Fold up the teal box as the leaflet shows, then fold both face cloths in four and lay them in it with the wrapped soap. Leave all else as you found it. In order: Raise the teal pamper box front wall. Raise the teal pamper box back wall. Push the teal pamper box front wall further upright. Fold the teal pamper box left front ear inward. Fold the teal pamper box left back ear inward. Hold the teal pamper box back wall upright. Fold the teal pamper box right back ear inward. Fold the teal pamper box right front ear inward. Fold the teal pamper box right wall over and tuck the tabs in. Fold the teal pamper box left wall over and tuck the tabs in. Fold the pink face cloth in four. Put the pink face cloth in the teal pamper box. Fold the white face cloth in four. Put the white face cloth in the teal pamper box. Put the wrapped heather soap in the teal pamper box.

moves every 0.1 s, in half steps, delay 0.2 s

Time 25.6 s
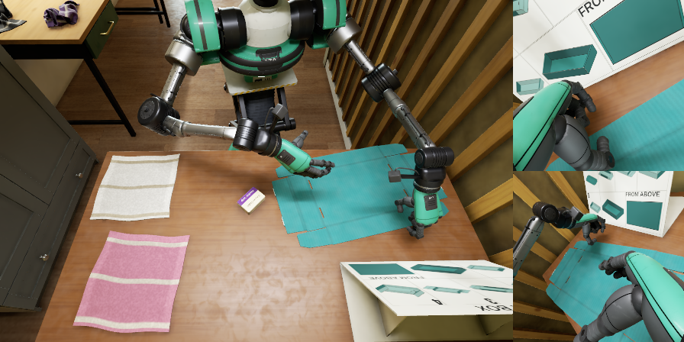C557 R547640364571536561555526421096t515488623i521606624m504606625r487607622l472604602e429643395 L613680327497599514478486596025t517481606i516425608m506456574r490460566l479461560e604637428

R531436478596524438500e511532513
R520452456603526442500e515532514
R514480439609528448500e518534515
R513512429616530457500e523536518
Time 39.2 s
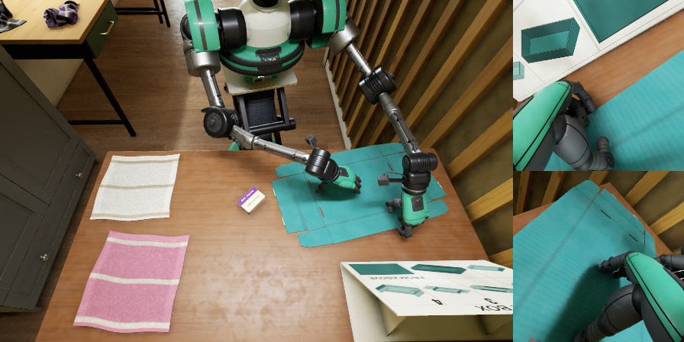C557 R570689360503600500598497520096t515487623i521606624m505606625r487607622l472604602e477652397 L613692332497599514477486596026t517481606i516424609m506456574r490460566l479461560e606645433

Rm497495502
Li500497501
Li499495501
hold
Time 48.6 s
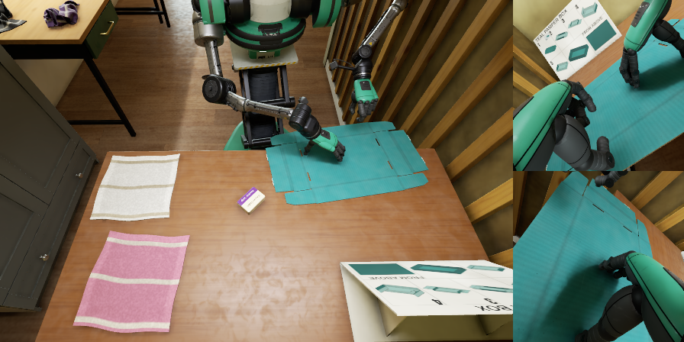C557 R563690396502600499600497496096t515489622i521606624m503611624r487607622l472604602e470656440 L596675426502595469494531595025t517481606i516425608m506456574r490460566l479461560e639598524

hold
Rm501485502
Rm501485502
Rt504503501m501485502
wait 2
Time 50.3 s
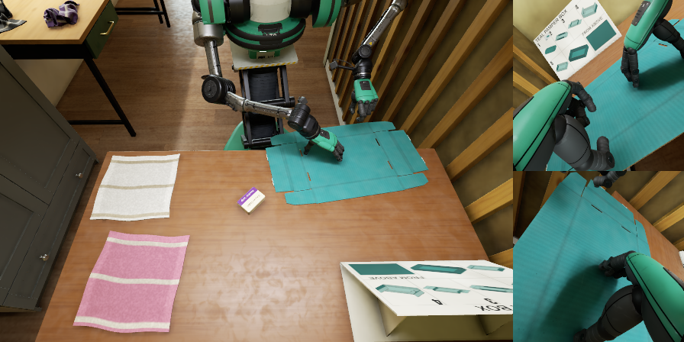C557 R563689395504600499600496495096t517490623i521606624m504603626r487607622l472604602e469656441 L596675426502595469494531595025t517481606i516425608m506456574r490460566l479461560e639598524

R496520501t500502500m501497501
Rm501497501
Rm501498501
Rm501499501
L499508503498498501500
Rt499502500m501500501 L495518506496498499500
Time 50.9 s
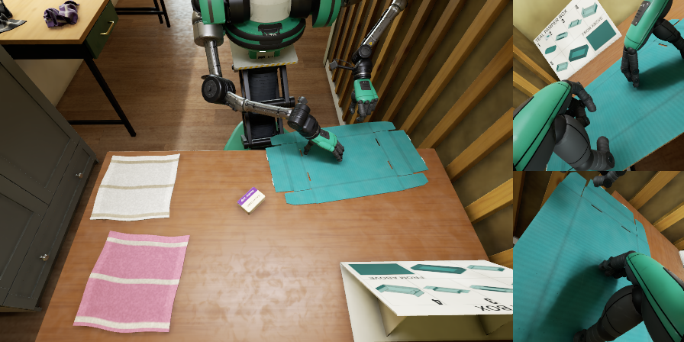C557 R563689395504600499600496495096t517490623i521606624m504603626r487607622l472604602e469656441 L596675426502595469494531595025t517481606i516425608m506456574r490460566l479461560e639598524

Rm501500501 L491526511494496500500
Rm501501501 L490530514491496499500
L486536517489496499500
Rm501502501 L485542518487494500500
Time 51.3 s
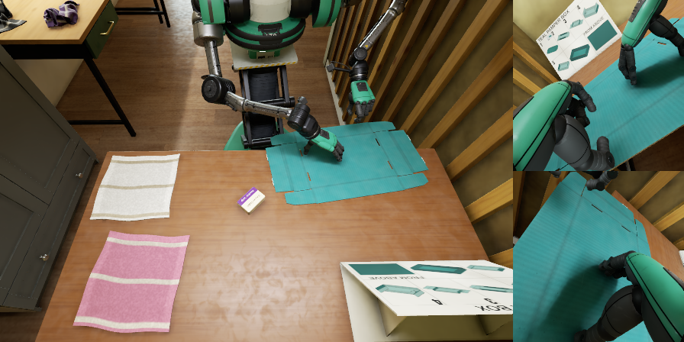C557 R563689395503600499600496494096t516491622i521606624m504604625r487607622l472604602e469656441 L595679427503594466492534594025t517481606i516425608m506456574r490460566l479461560e640601524

Rt498501501 L488548514489494499500
R499518503m501503501 L492552509494496500500
L498552501
L501548496
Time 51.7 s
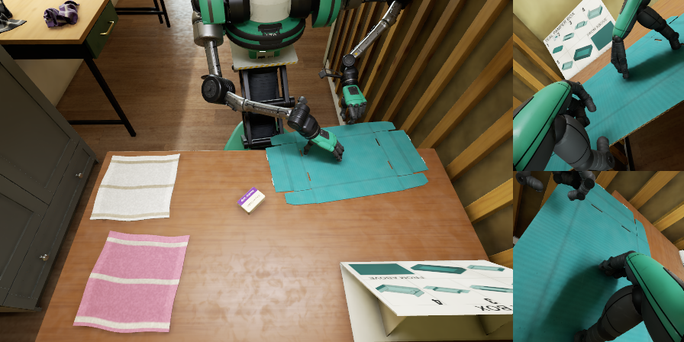C557 R563689395503600499600497494096t516491623i521606624m504604626r487607622l472604602e469656441 L592687431505591459490542590025t517481606i516425608m506456574r490460566l479461560e641611525

Rt499502500m501504500 L503534484500500500500
Rt499501500m501505500 L507518475
L507506468
Rm501505500 L505502471
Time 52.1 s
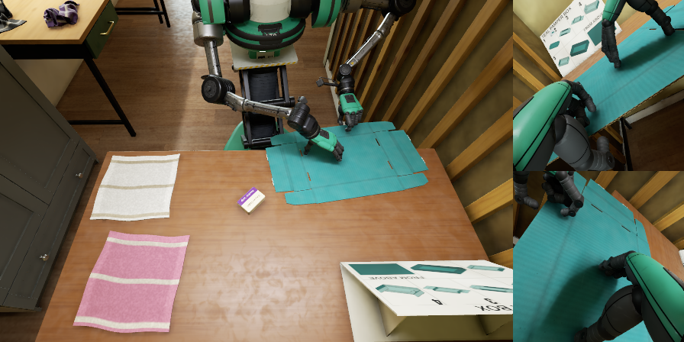C557 R562689395503600499600497494096t516491623i521606624m504604626r487607622l472604602e469656441 L592695429505591458489542590025t517481606i516425608m506456574r490460566l479461560e640621525

Rm501506500 L504500480
hold
hold
Rt499501500m501506500
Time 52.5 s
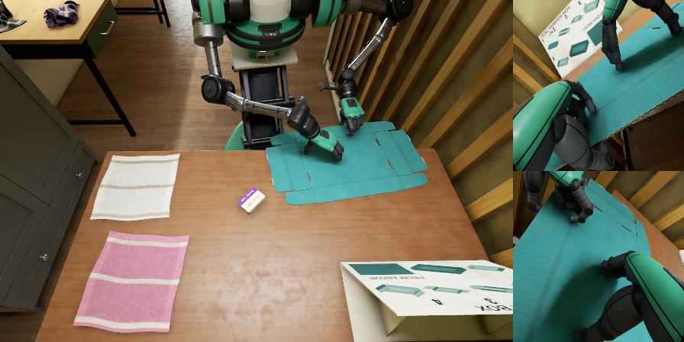C557 R562689396503600499600497494096t516492623i521606624m504605626r487607622l472604602e469656441 L593696424505591458489542590025t517481606i516425608m506456574r490460566l479461560e639626524

Rt499501500
Rm500503500
hold
Rm500501500
Rm500499500
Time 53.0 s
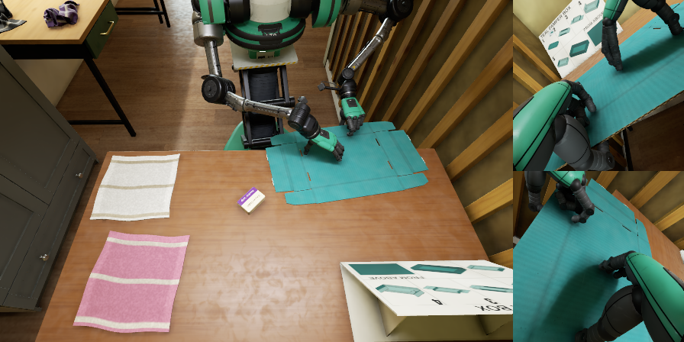C557 R563689396503600499600497495096t515491623i521606624m504610625r487607622l472604602e469656440 L593696424505591458489542590025t517481606i516425608m506456574r490460566l479461560e639626524

hold
Rm500498500
Rm500497501 L501500497
Rm500496501 L501496497
Rt500502501 L503490495503500501500
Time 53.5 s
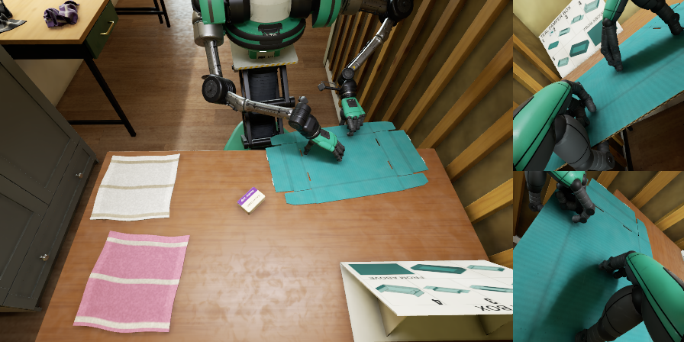C557 R563689396502600499600498495096t515491623i521606624m504610624r487607622l472604602e470656440 L593696424505591458489542590025t517481606i516425608m506456574r490460566l479461560e640626524

Rm501495502 L503486495504500501500
Rm501494502 L503480495506500500500
Rt500502500 L501476496506500500500t499499499
Rm501493502 L502474493509502501500
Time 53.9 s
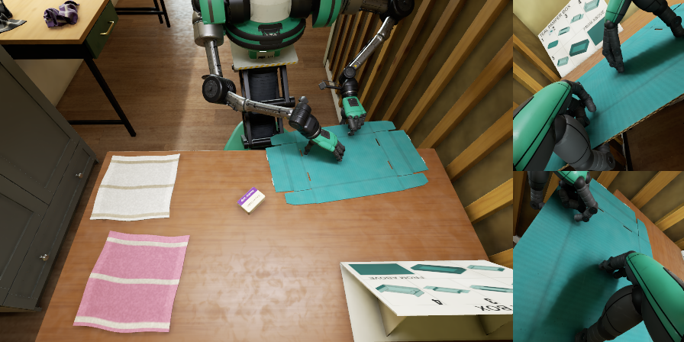C557 R563689396502600499600498495096t515490623i521606624m504610624r487607622l472604602e470656440 L593694424505591460489540591026t517482607i516425608m506456574r490460566l479461560e640625524

Rt500502500 L501472491509500501500t499498498
Rm501492502 L501472489509500501500t500497498
Rt500502500 L500474487509500501500t500496497
Rm501491502 L501478485509502501500t501496497
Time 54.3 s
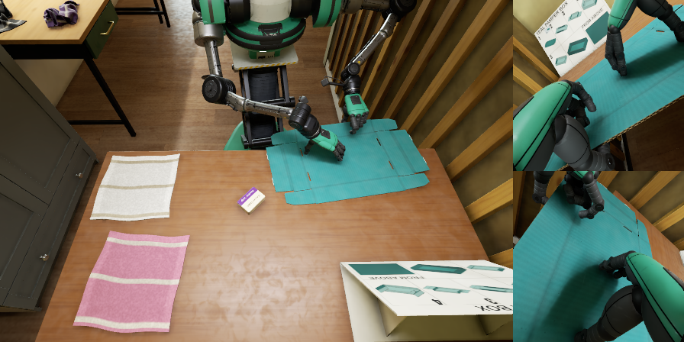C557 R563689396503600499600497495096t516490623i521606624m504610624r487607622l472604602e469656440 L593690423504593464489536593027t516483608i516425608m506456574r490460566l479461560e640622524

Rm501490502 L501480485508500499500
R494520502m501489503 L500484487506500500500t501496497
R494518502
Rm502488503 Lt501496496
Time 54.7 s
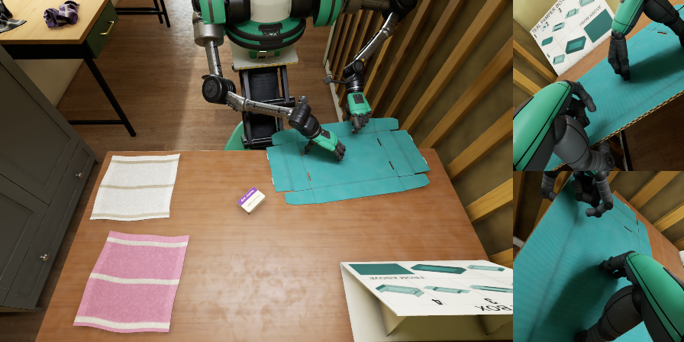C557 R563689396503600499600497495096t515490622i521606624m503610624r487607622l472604602e469656440 L594687421504595469489531594026t517482607i516425608m506456574r490460566l479461560e640622523

hold
Rm502487503 Lt501497496
Lt501498497
Rm502486502
